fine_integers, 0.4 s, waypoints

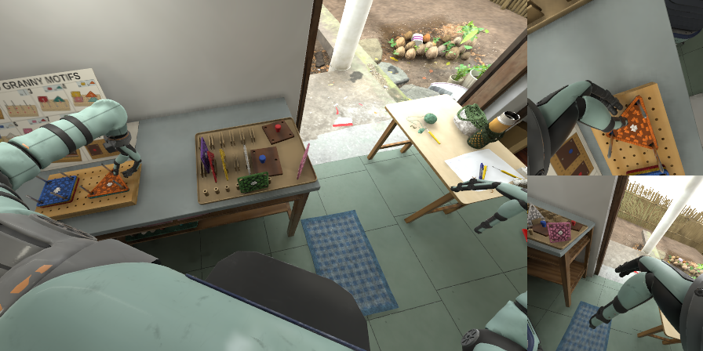R 422 -337 175, -15 40 -91, 94 34 0, 81, tips 13 -10 103, 18 89 104, 3 90 105. L 270 592 76, -70 42 -58, -49 31 81, 14, tips 13 -26 105, 18 -53 106, 4 -53 105. Base. Head 20 54. Camera 104 26 616, 48 20 -85, 34 -94 -3
42161,-33736,17516,-15886,-22564,-3511,8060,1265,-1035,10330,1779,8899,10427,341,8963,10528,26989,59155,7566,11876,-21380,-10913,1360,1286,-2642,10494,1828,-5252,10564,368,-5272,10528,0,0,0,3471,9414

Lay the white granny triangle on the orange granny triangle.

42111,-33735,17547,-15880,-22563,-3531,8060,1258,-1031,10331,1785,8896,10429,337,8961,10529,28623,54283,12093,11671,-23772,-9534,1422,1293,-2624,10498,1826,-5261,10563,371,-5282,10526,1,0,-2,3465,9413
